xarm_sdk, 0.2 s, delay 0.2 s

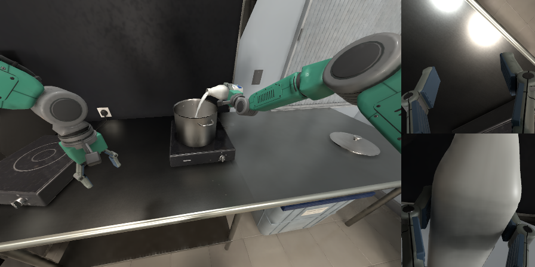R 849 -234 245, 98 18 -1, 2 -10 99, 70. L 430 249 153, 0 0 -100, -80 60 0, 72. Base. Camera 134 -11 485, 81 -10 -58, -12 -99 0
right.set_servo_cartesian([848.9, -234.3, 244.7, 90.4, -5.9, 100.6])
right.set_gripper_position(514)
left.set_servo_cartesian([429.6, 248.9, 153.5, 180.0, 0.0, -126.7])
left.set_gripper_position(524)
base.move(0.0, 0.0, 0.0)

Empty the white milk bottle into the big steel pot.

right.set_servo_cartesian([847.9, -232.4, 249.0, 90.1, -3.6, 100.6])
right.set_gripper_position(444)
left.set_servo_cartesian([429.0, 248.8, 153.8, 180.0, 0.0, -126.7])
base.move(0.0, -0.1, 0.0)
